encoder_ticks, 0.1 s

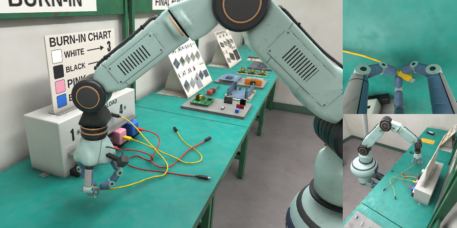R joints 0 30 88 1 49 -27, 539 1 815, 3 1 -100, 90 44 4, 14, tips 0 -16 131, 13 4 133, -14 4 134. Torso joints 155. Base. Camera 351 603 1254, 1 -93 -36, -100 -2 3
2051,2392,3047,2061,2602,1739,14,0,-16,131,13,4,133,-14,4,134,155,0,0,2048

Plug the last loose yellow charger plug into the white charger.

2052,2390,3047,2061,2605,1739,0,0,-13,129,1,1,126,-1,1,126,155,0,0,2048
